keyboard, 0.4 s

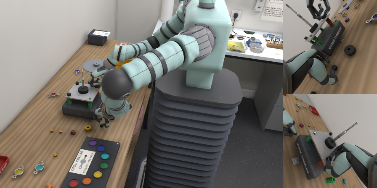R -163 721 1085, -6 100 -2, -97 -7 -25, 2, tips 15 30 89, 15 54 91, 5 36 58. L -124 807 911, -5 100 4, 80 7 -60, 14, tips 14 -21 90, 14 -59 91, 5 -36 62. Base. Camera 822, 4 57 82, 100 -7 0

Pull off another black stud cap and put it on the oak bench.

R> x2 thumb 1 5 -4 index 1 -4 -4 middle 0 0 -3 L> r18
